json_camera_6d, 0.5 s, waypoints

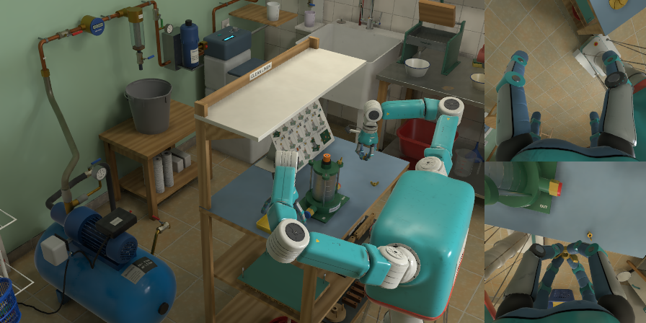R 508 -21 2389, -3 83 55, 93 -18 33, 12, tips 0 -13 123, 13 0 122, 0 13 122, -12 0 123. L 134 181 1866, 0 84 55, 47 -48 74, 126, tips 0 73 123, 73 0 123, 0 -73 123, -73 0 123. Base. Camera 1486, 0 -84 -55
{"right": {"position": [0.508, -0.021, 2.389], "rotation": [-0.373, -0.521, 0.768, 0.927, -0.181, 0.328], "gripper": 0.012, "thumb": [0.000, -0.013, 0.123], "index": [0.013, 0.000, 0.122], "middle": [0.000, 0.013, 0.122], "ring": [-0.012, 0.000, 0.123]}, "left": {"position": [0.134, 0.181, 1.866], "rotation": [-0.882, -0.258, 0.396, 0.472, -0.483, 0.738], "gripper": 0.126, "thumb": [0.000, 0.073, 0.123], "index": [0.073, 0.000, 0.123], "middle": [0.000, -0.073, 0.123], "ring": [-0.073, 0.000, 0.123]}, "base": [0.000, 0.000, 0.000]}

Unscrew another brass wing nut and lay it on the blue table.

{"right": {"position": [0.543, 0.066, 2.466], "rotation": [0.045, -0.547, 0.836, 0.998, 0.052, -0.019], "gripper": 0.000, "thumb": [0.000, -0.001, 0.117], "index": [0.000, -0.002, 0.115], "middle": [-0.001, -0.001, 0.115], "ring": [0.002, -0.002, 0.115]}, "left": {"position": [0.134, 0.181, 1.866], "rotation": [-0.882, -0.259, 0.395, 0.472, -0.483, 0.738], "gripper": 0.126, "thumb": [0.000, 0.073, 0.123], "index": [0.073, 0.000, 0.123], "middle": [0.000, -0.073, 0.123], "ring": [-0.073, 0.000, 0.123]}, "base": [0.000, 0.000, 0.000]}
